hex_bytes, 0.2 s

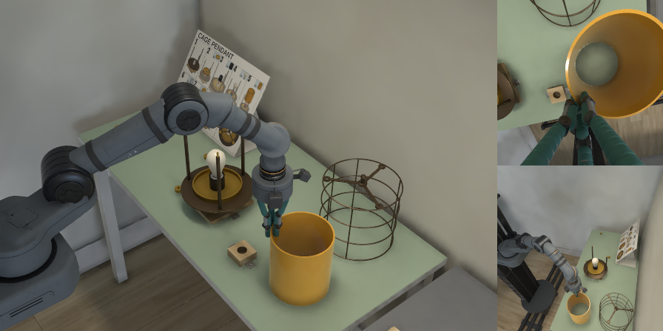R 54 1170 1171, 1 100 1, 91 -1 -42, 8. Base. Camera 1333, 0 63 78, 100 1 0

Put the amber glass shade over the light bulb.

7FC7FE8027FD8007F2FFF800800800
